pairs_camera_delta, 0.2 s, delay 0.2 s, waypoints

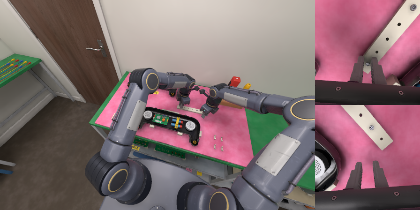R 306 66 769, 0 61 79, 82 -46 35, 20. L 169 3 852, 0 61 80, 23 77 -59, 13. Base. Camera 716, 0 -61 -80

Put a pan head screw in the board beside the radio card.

R: position x=-1 y=-2 z=+1 rotation rx=-0.1 ry=-1.2 rz=-1.6 | L: position x=+1 y=-3 z=-4 rotation rx=-0.2 ry=+0.0 rz=+0.0 grip=-6 | base forward=+0 left=+0 turn_left=+0.0
